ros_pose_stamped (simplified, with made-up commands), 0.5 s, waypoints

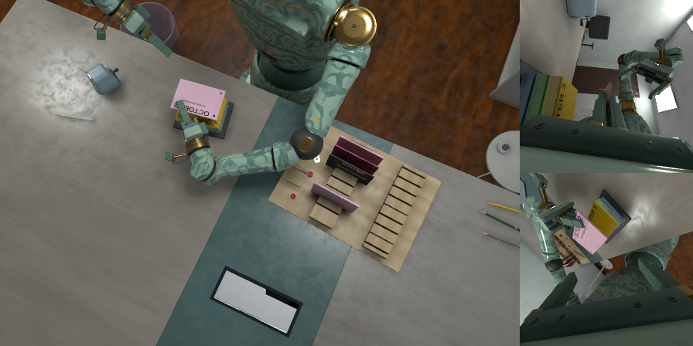R 415 -189 985, -12 62 -77, -28 -77 -57, 110. L 500 -78 881, -52 -86 5, -8 10 99, 4. Base. Camera 765 429 1991, -20 -17 -96, -59 81 -2
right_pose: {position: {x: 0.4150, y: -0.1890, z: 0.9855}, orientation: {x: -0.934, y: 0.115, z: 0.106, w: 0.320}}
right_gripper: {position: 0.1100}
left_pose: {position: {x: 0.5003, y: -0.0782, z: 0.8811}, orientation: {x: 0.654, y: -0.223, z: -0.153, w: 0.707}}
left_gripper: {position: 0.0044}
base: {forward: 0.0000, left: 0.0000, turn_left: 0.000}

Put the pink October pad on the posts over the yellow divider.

right_pose: {position: {x: 0.4148, y: -0.1886, z: 0.9851}, orientation: {x: -0.934, y: 0.115, z: 0.109, w: 0.321}}
left_pose: {position: {x: 0.5005, y: -0.0787, z: 0.8761}, orientation: {x: 0.654, y: -0.223, z: -0.152, w: 0.706}}
left_gripper: {position: 0.0000}
base: {forward: -0.0003, left: 0.0004, turn_left: 0.000}
